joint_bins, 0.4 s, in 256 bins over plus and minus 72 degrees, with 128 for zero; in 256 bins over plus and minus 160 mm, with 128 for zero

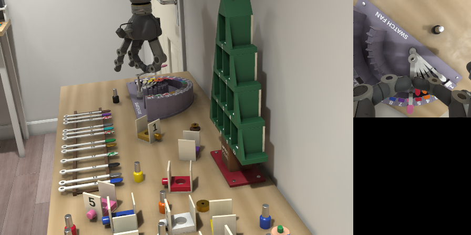R joints -13 73 -18 43 -4 79 -116, 809 84 86, 0 -1 -100, -6 100 -1, 1, tips 0 -13 158, 30 106 170, 0 11 161, -30 106 170. Torso joints 817. Camera -6 -944 513, 61 68 -41, 72 -69 -6

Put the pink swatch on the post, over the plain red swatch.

128 129 128 128 128 127 128 0 128 128 128 128 128 128 128 128 128 128 128 128 128
